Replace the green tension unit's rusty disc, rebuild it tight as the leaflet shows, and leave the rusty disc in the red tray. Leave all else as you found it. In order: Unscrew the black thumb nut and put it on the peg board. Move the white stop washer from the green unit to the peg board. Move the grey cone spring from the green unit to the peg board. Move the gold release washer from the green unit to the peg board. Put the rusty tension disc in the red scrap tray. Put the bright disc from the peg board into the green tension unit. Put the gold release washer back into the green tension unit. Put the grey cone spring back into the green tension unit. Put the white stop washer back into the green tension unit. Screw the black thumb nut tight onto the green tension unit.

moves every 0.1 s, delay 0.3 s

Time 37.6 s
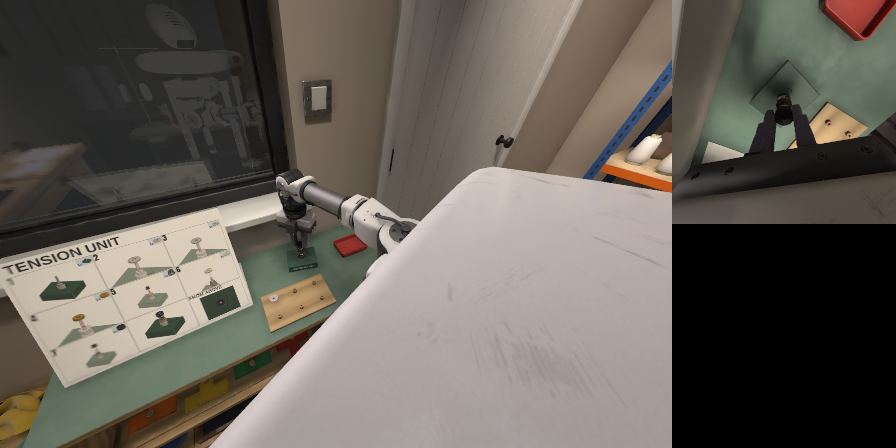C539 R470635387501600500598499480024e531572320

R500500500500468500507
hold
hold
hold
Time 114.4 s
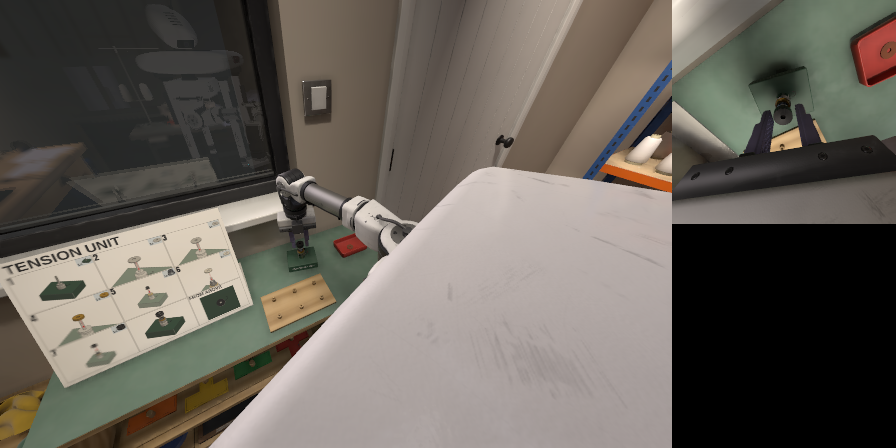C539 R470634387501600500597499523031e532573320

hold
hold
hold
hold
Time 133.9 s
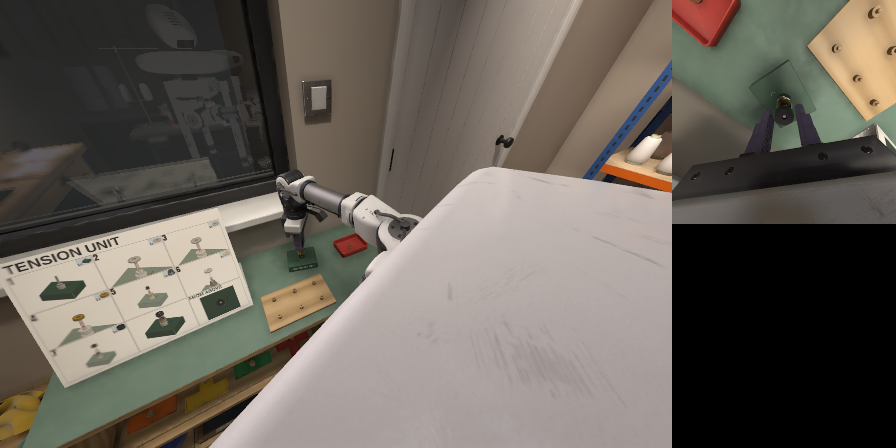C539 R470635387500600500503500400031e531570319

R500501500500452500500
R501500500500470500500
hold
hold
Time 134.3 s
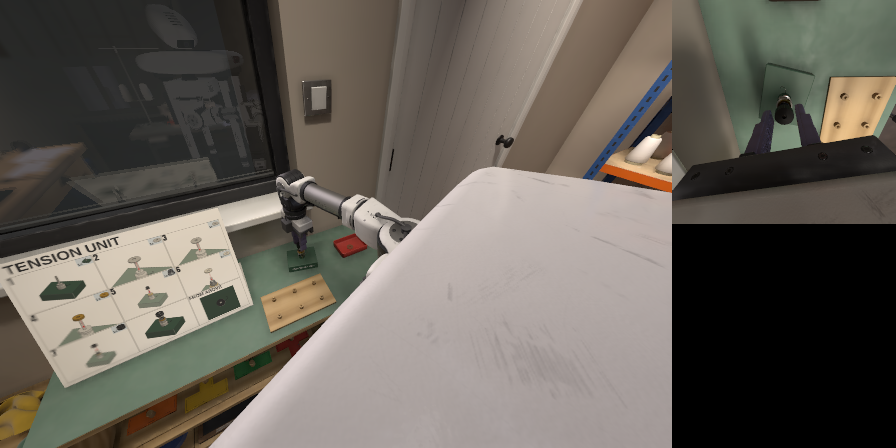C539 R470635387500600500572500431031e531572320

R499500500500500500481
hold
R500500500
hold
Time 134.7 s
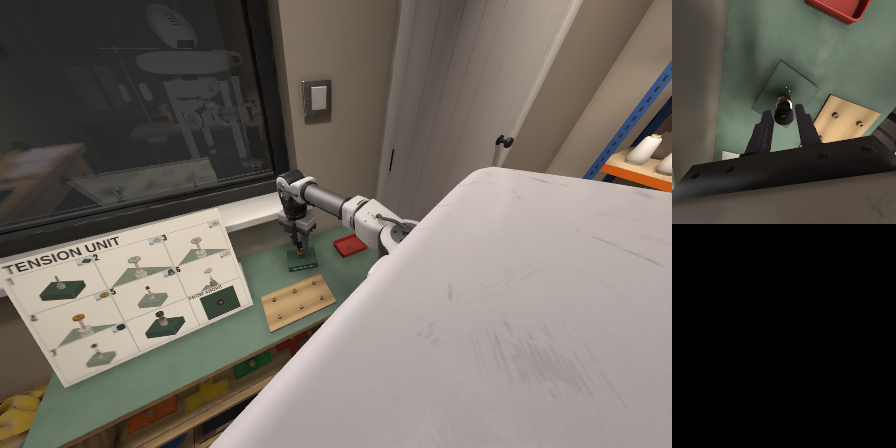C539 R470635387500600500588500452031e532572320

hold
hold
R500500500500504500500
R500500500500522500500
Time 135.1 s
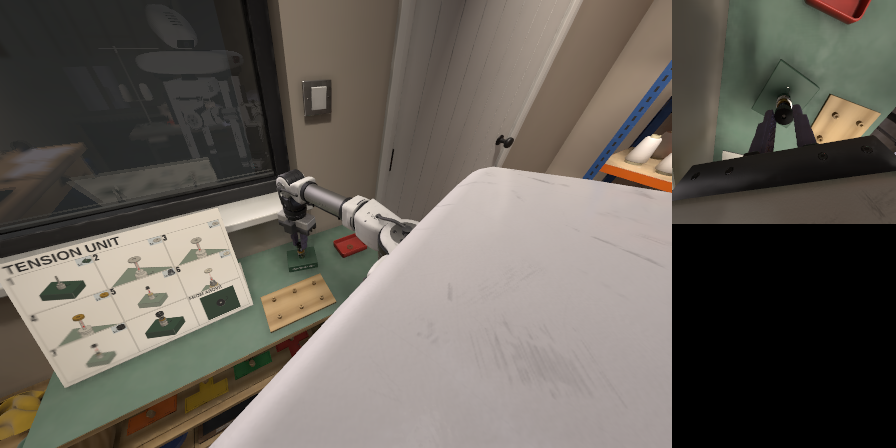C539 R470635387500600500588500453024e532572320

R500500501500541500500
R500500501500550500500
R500500501500551500500
R501500501500551500500
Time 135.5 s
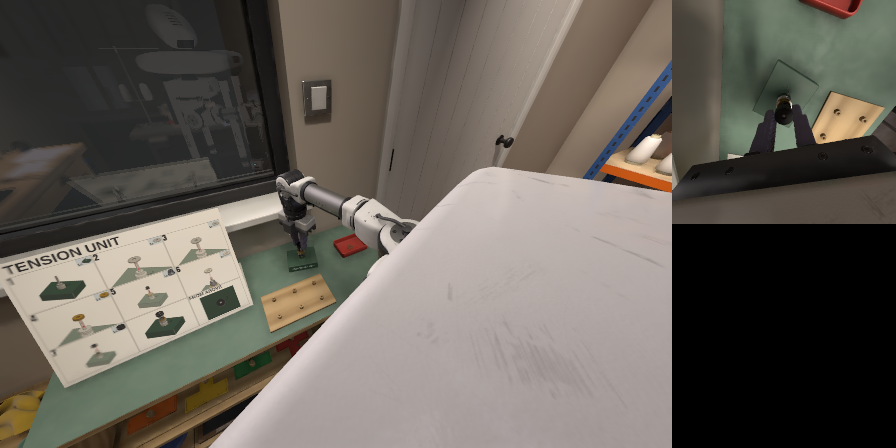C539 R470635387500600500581500441023e531572320

R501500501500552500500
R501500501500552500500
R500500501500552500500
R500500500500552500500
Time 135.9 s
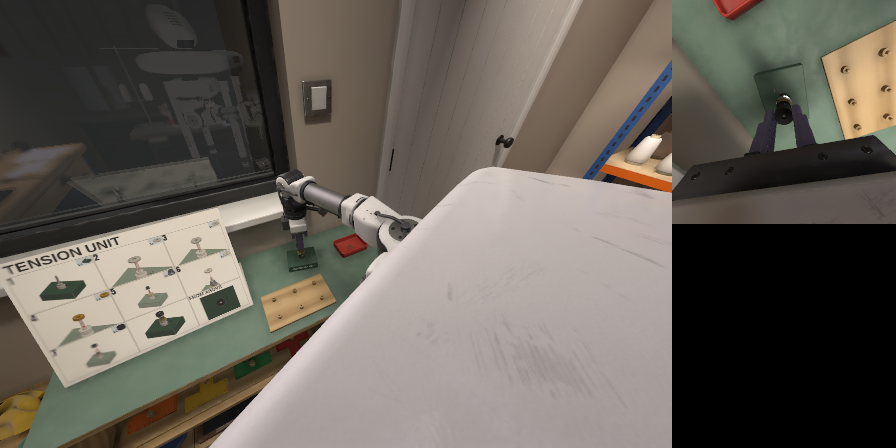C539 R470635387500600500518500402023e531570320

R501500500500552500500
R501500500500551500500
R501500500500551500500
R501500500500552500500e499497500
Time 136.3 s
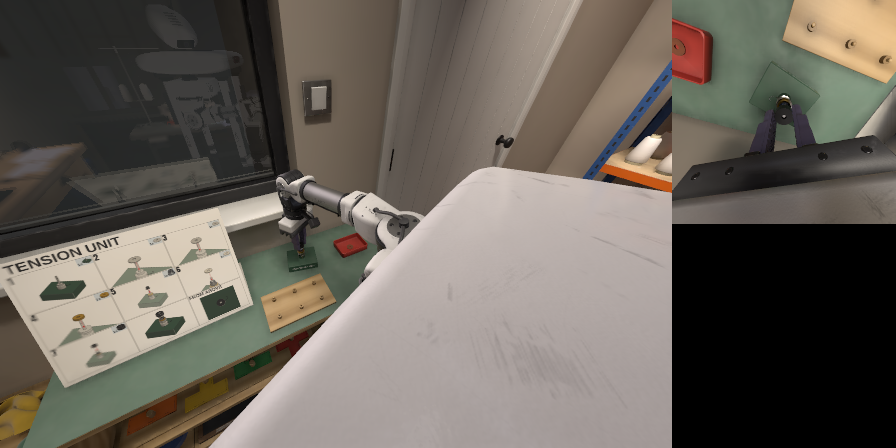C539 R470635387500600500443500418023e530568319

R501500500500552500500
R500500500500552500500
R500500500500552500500
R500500500500552500500
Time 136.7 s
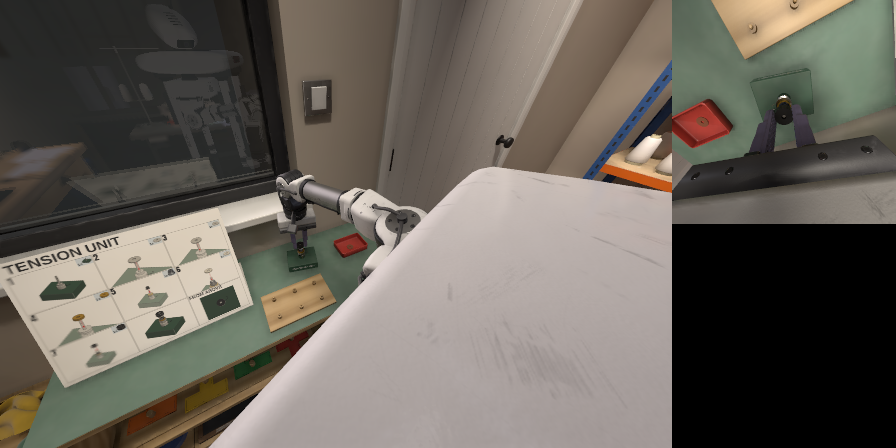C539 R470635387500600500402500481023e530565319

R500500500500552500500
R500500500500551500500
R500500500500551500500
R500500500500552500500
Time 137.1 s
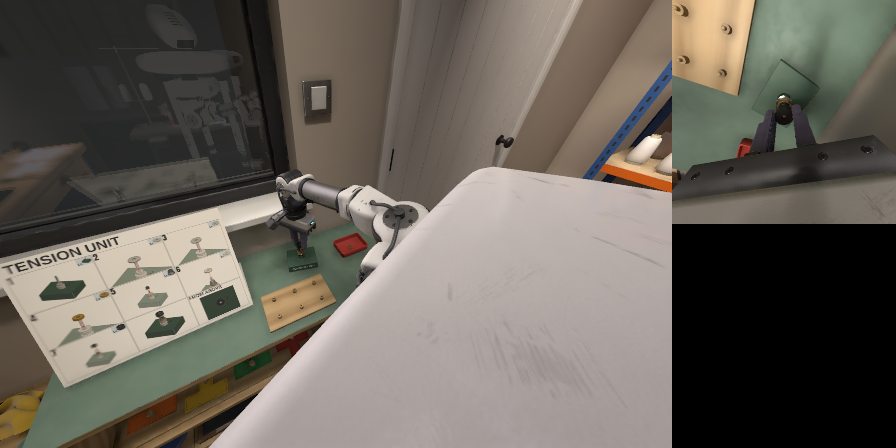C539 R470635387500600500417500556023e529562319

R500500500500553500500
R500500500500553500500
R500500500500549500500
R500500500500531500500
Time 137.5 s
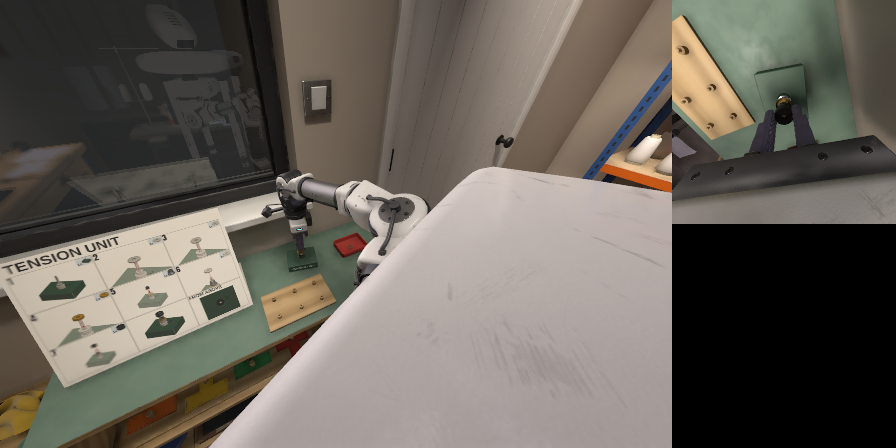C539 R470635387500600500479500598023e527559319

R500500500500512500500
R500500500500504500500
hold
hold
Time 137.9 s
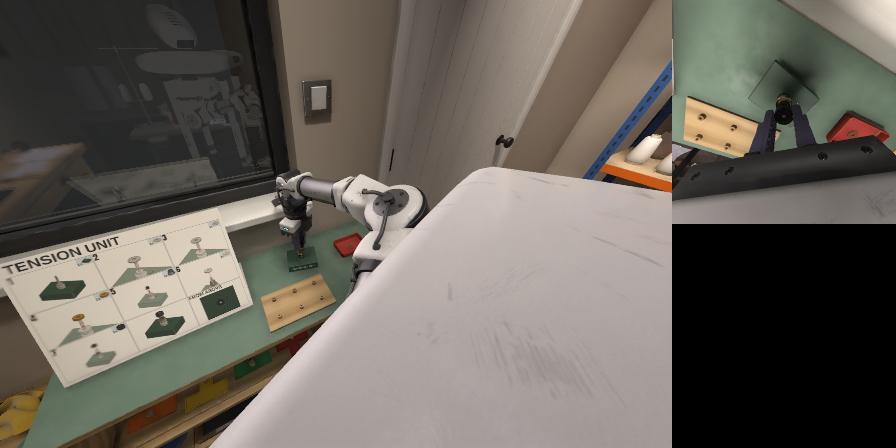C539 R470635387500600500541500591023e526555318

R500500500500501500514
R500500500500501500508
hold
hold
R500500500500497500500
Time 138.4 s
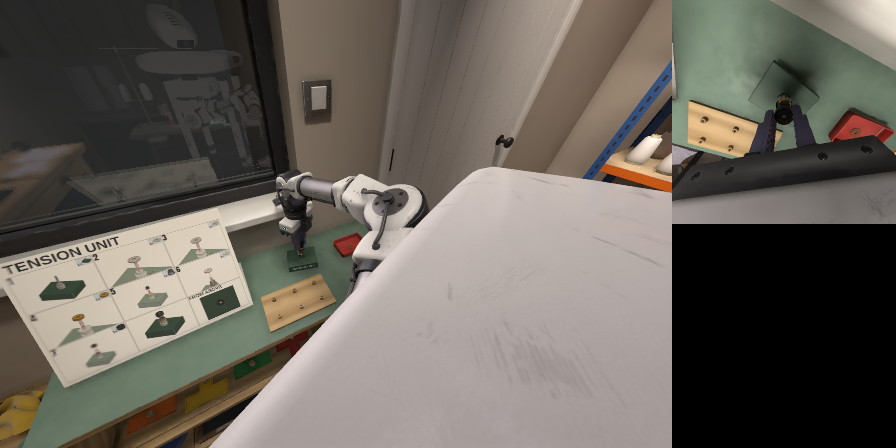C539 R470635387500600500543500590023e526555318

R500500500500478500500
R500500500500457500500
R500500500500448500500
R500500500500446500500
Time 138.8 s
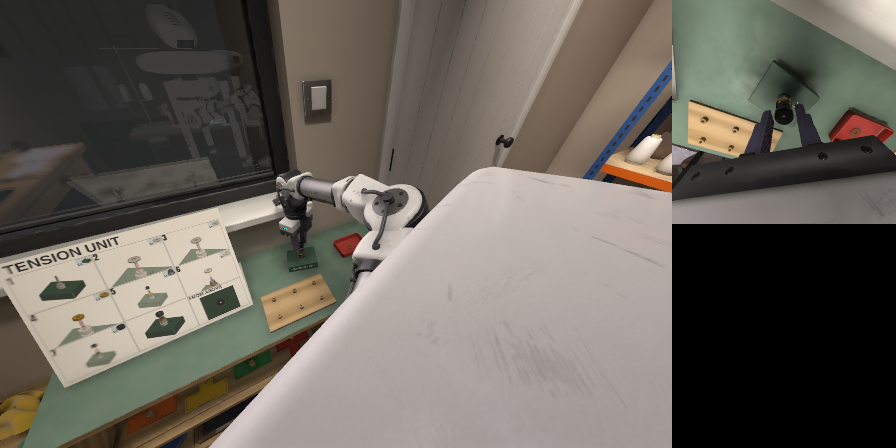C539 R470635387500600500542500591031e526555318

R501500500500446500500
R501500500500446500500
R500500500500446500500
R500500500500449500500
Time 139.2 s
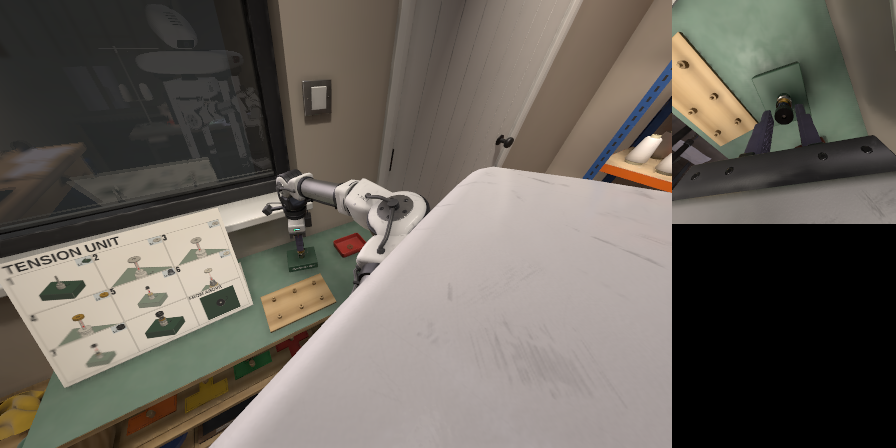C539 R470635387500600500472500596031e527558319

R500500500500468500500
hold
hold
R500500500500500500481
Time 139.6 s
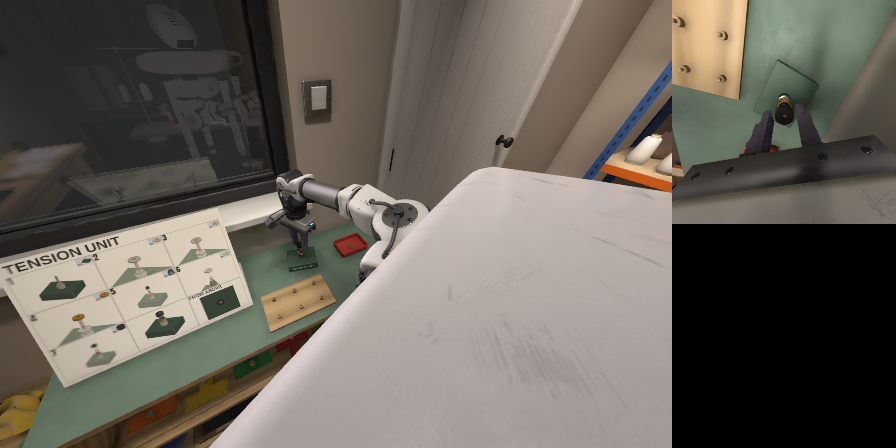C539 R470635387500600500412500547031e529562319

hold
hold
hold
hold
hold
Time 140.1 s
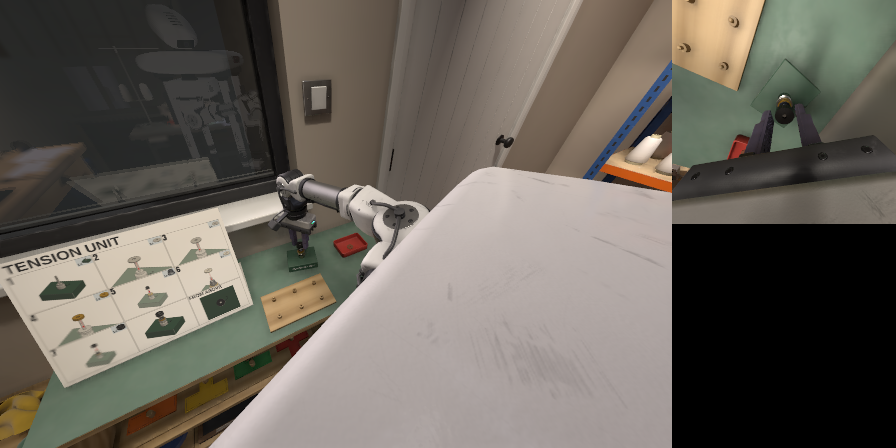C539 R470635387500600500408500538031e529562319

R500500500500504500500
R500500500500523500500
R500500500500544500500e499497500
R500500500500554500500
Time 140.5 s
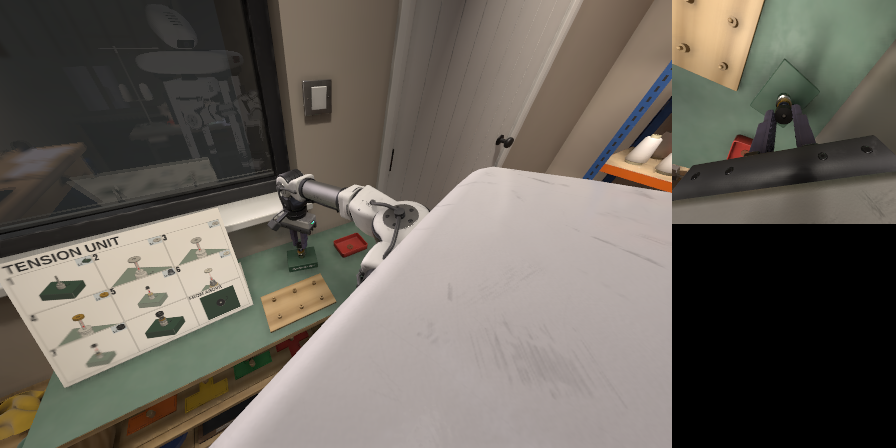C539 R470635387500600500408500538023e529562319

R500500500500555500500
R500500500500555500500
R500500500500556500500
R500500500500556500500
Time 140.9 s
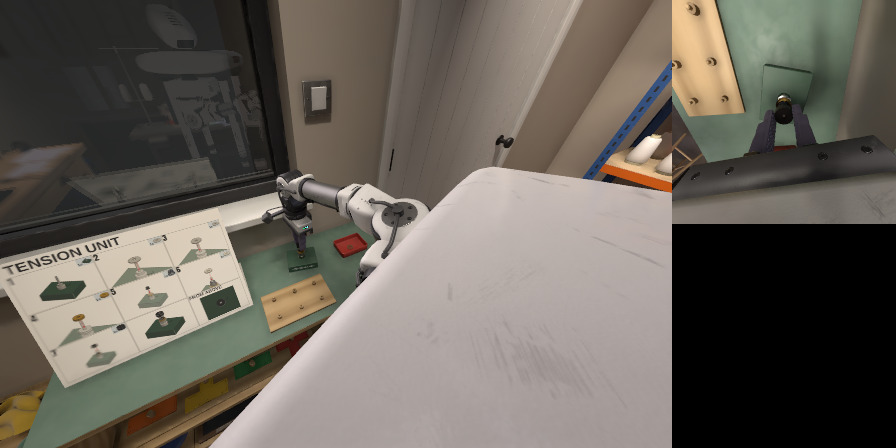C539 R470635387500600500447500585024e529561319

R500500500500552500500
R500500500500533500500
R500500500500512500500
hold
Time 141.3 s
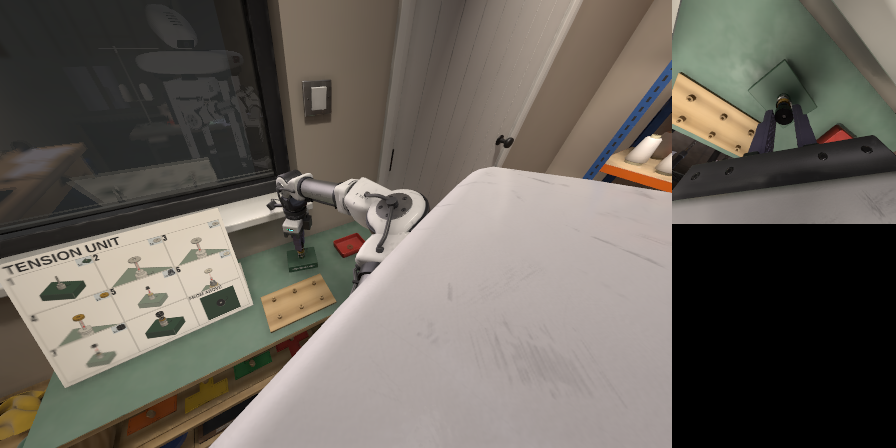C539 R470635387500600500525500597024e527557318

R500500500500502500500
hold
R500500500500502500514
R500500500500501500508
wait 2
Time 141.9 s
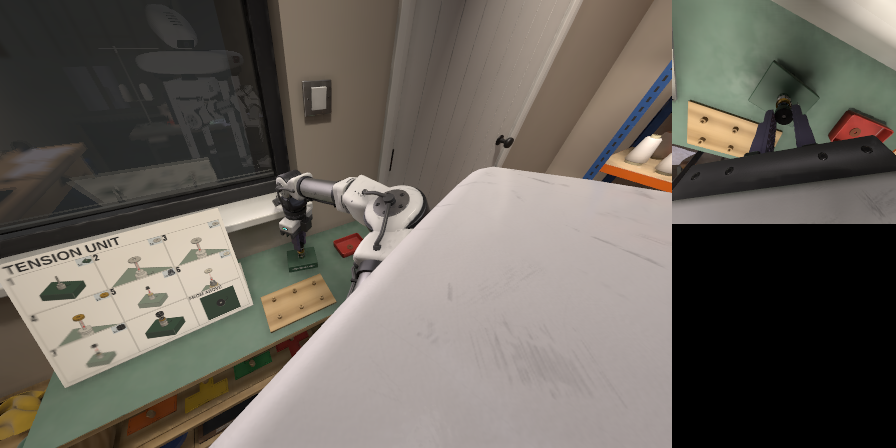C539 R470635387500600500543500590023e526555318

R500500500500497500500
R500500500500478500500
R500500500500458500500
R500500500500448500500
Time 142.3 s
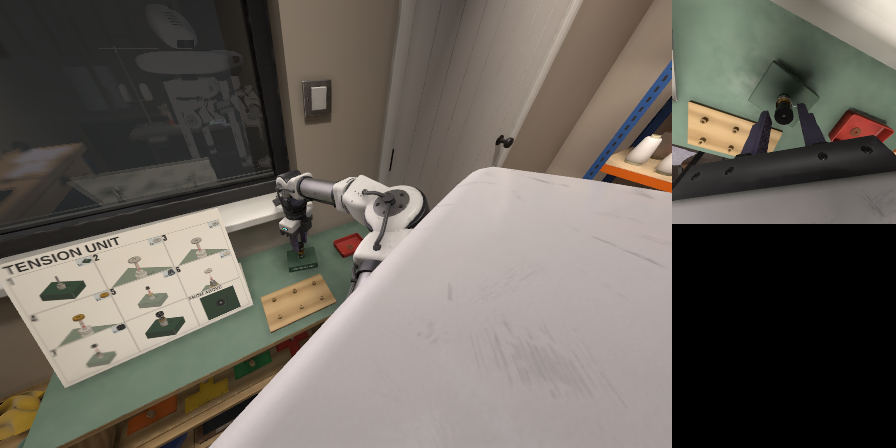C539 R470635387500600500544500590037e526555318

R500500500500446500500
R501500500500445500500
R501500500500446500500
R500500500500446500500
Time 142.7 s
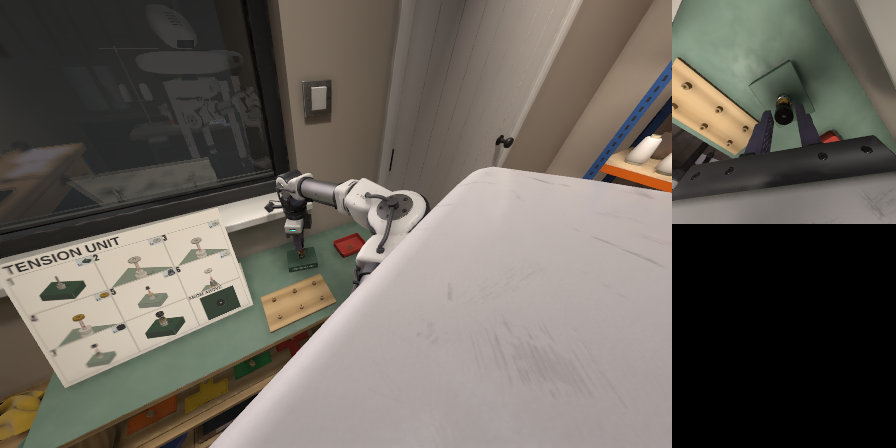C539 R470635387500600500492500600031e527558318

R500500500500449500500
R500500500500468499500
hold
R500500500500499500500
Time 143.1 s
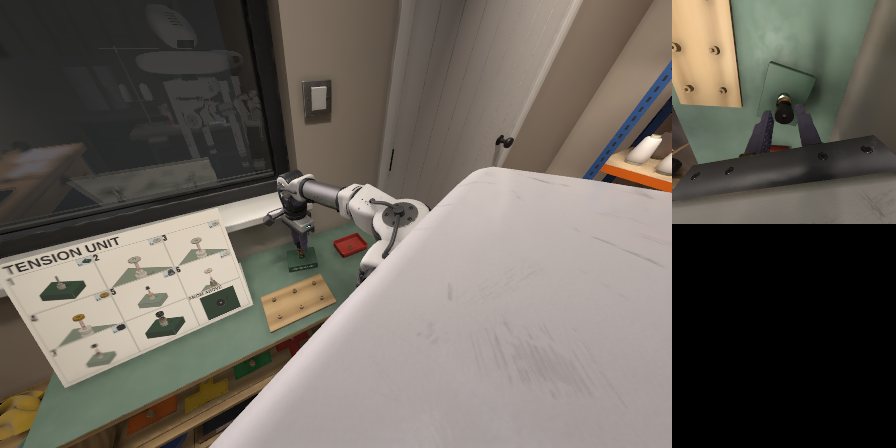C539 R470635387500600500422500562031e529562319

R500500500500500500481
hold
hold
hold
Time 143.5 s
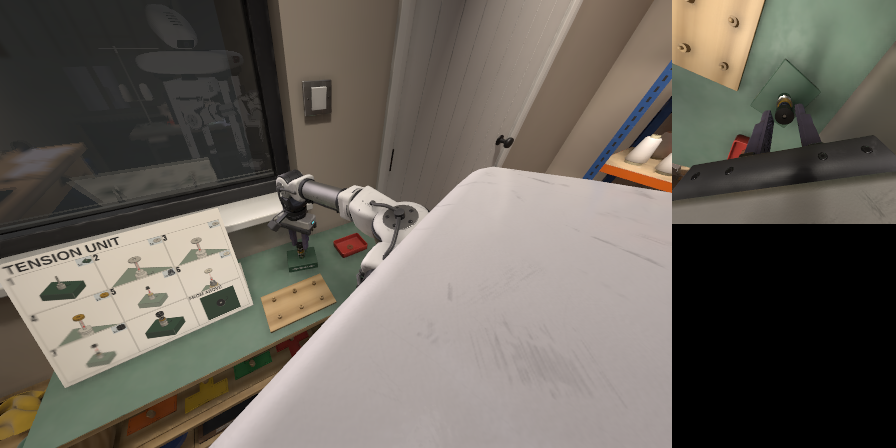C539 R470635387501600500408501538031e529563319

hold
hold
R501500500500504500500
R500500500500523500500
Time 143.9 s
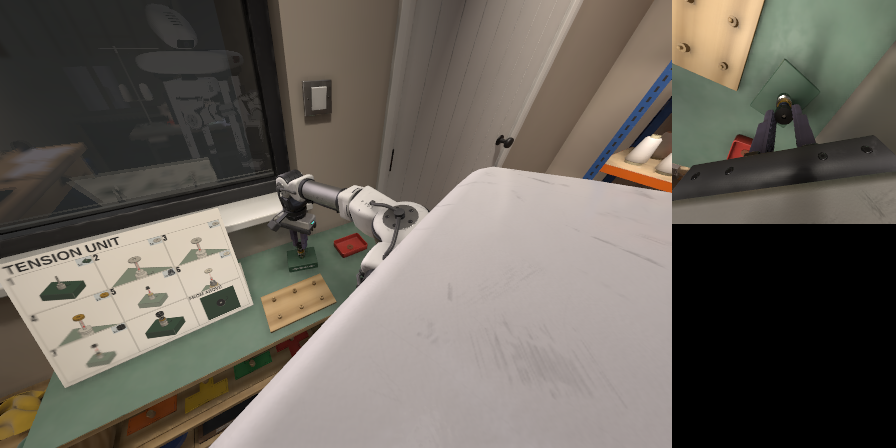C539 R470635387501600500407501538023e529563319

R500500500500544500500
R500500500500554500500
R500500500500556500500e498494499
R500500500500555500500
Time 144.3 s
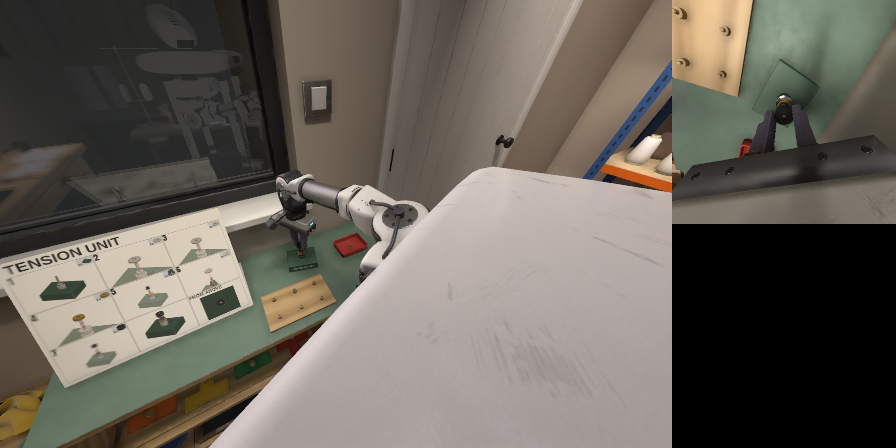C539 R470635387500600500418500557024e529562319

R500500500500556500500
R500500500500556500500
R500500500500552500500
R500500500500533500500
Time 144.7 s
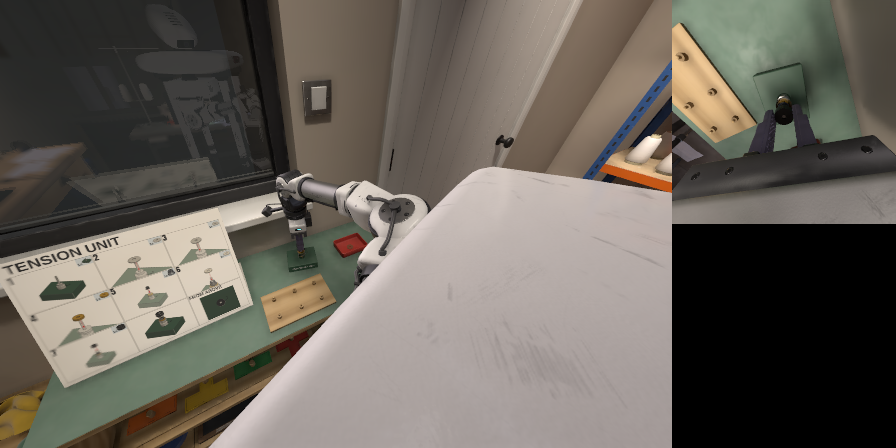C539 R470635387500600500486500599024e528559319

R500499500500512500500
hold
hold
hold
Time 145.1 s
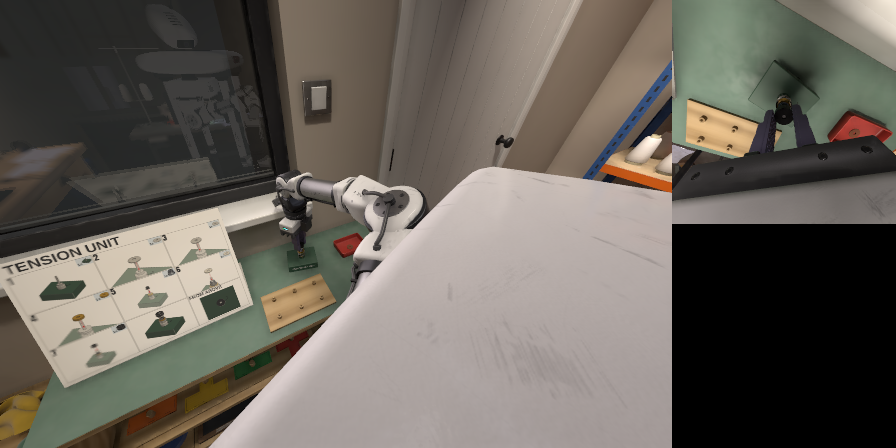C539 R470635387501600500542500591023e526556318

hold
hold
hold
R500498500500501500515
R500498500500501500508
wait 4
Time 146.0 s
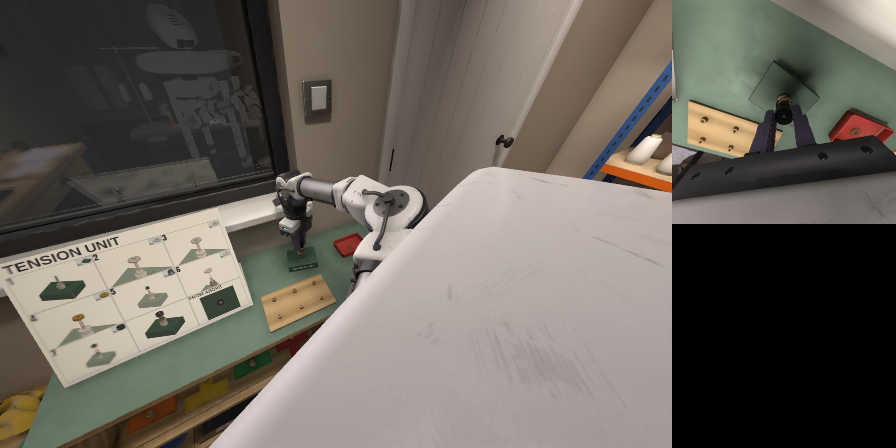C539 R470635386501600500543500590023e526555318

R500501499500488500500
R500501499500466500500
R500500500500451500500
R500500500500447500500
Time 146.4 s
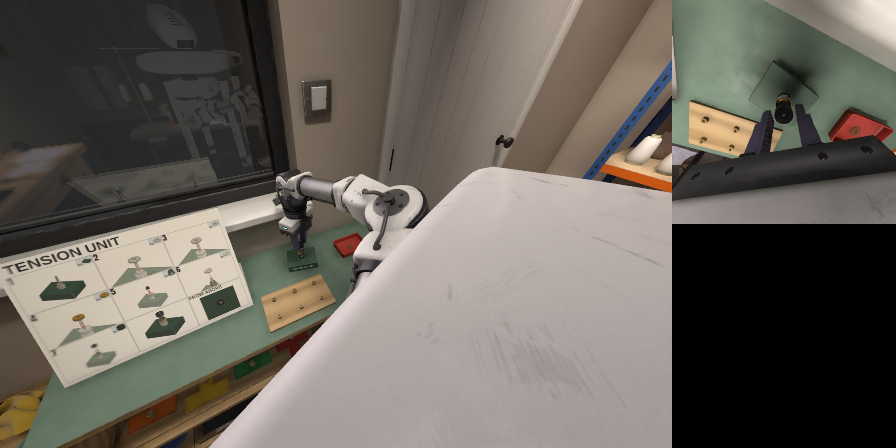C539 R470635387501600500544500590031e526555318

R501500500500446500500
R501500500500446500500
R500500500500446500500
R500501500500446500500
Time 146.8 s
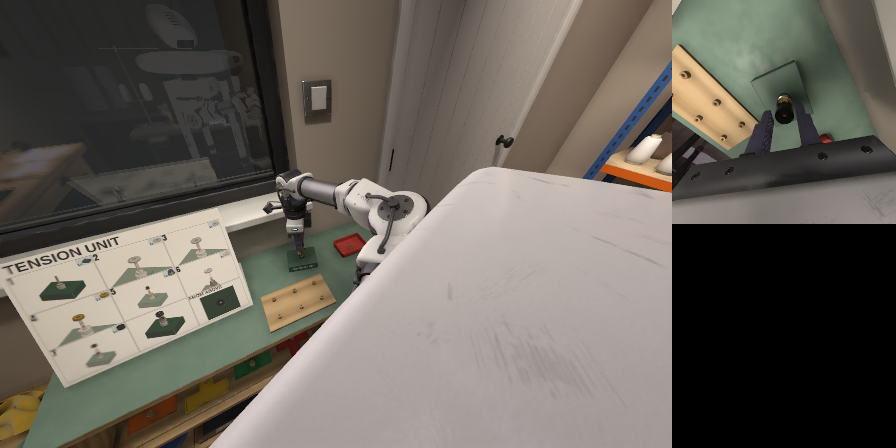C539 R470635386500600500482500598031e528558318

R500500500500458500500
R500500501500479500500
R500500500
hold
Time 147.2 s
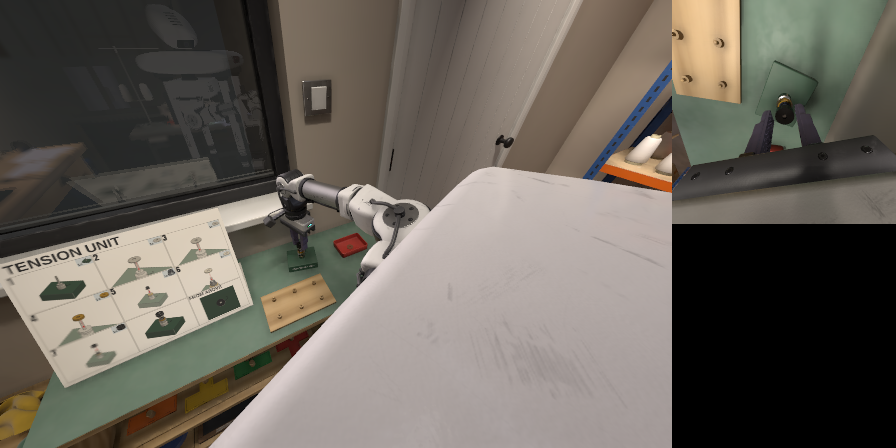C539 R470635386500600500416500554031e529562319

R500500500500501500481
hold
hold
hold
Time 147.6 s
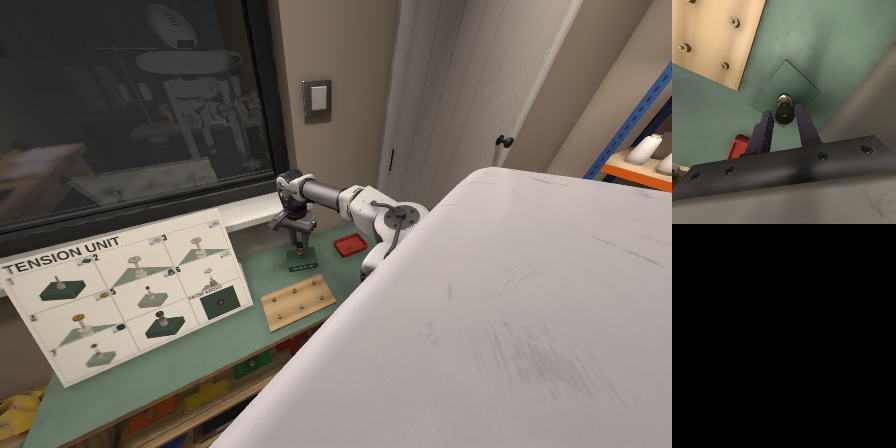C539 R470635386500600500407500538031e530563319

hold
hold
hold
hold
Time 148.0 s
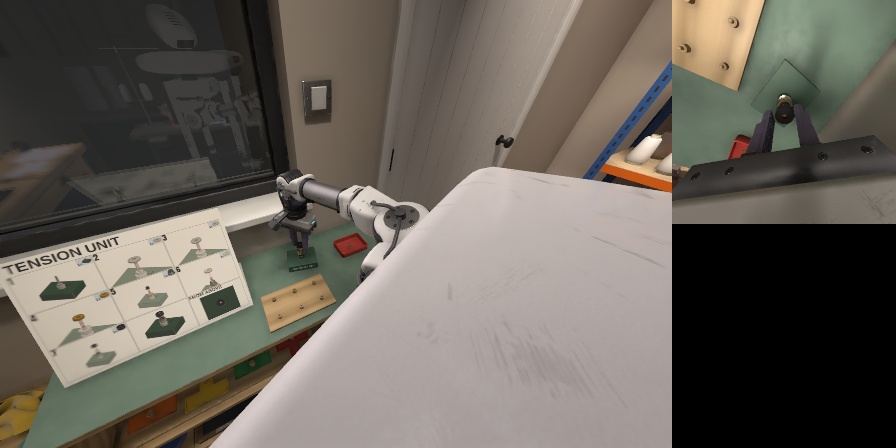C539 R470635387500600500408500538024e529563319

R501500499500512500500
R500500499500534500500
R500500500500550500500
R501500500500556500500e497493500
R501500500500556500500
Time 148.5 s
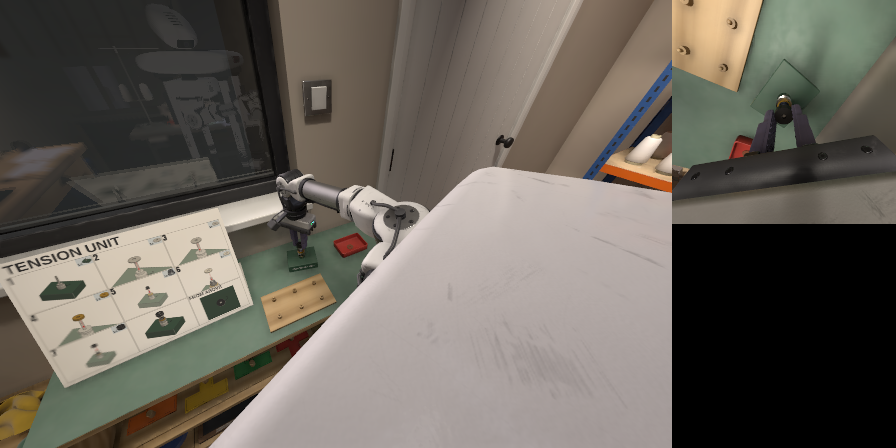C539 R470635386500600500410500544023e529563319

R501500500499556500500
R501500500499556500500
R500500500500555499500
R500500500500544500500
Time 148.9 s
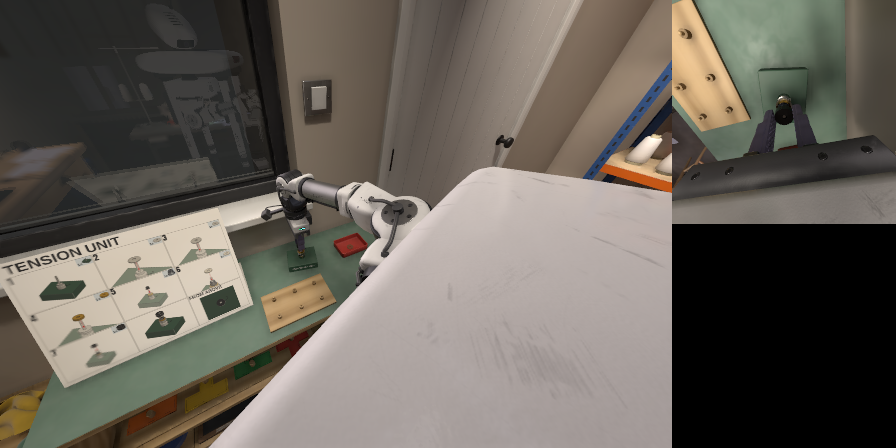C539 R470635386500600501466499594025e529559318

R500499500500522500500
hold
hold
R500499500500501500515
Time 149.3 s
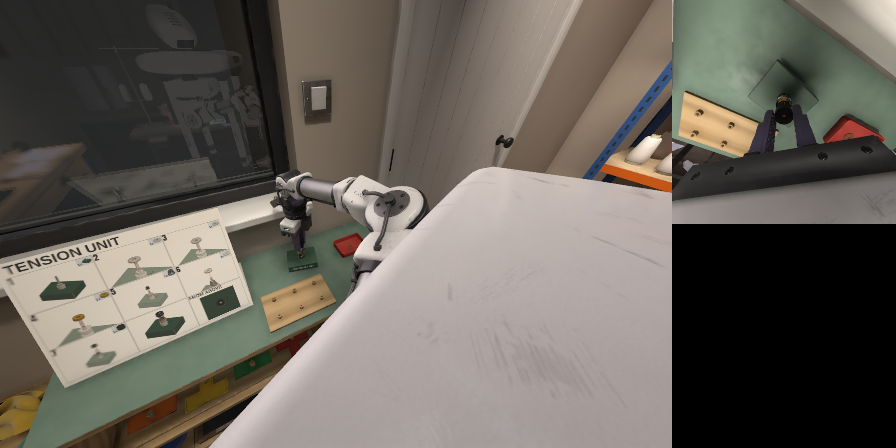C539 R470635387500600500539500592024e526555318

R500499500500501500508
hold
hold
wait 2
R500501500500497500500
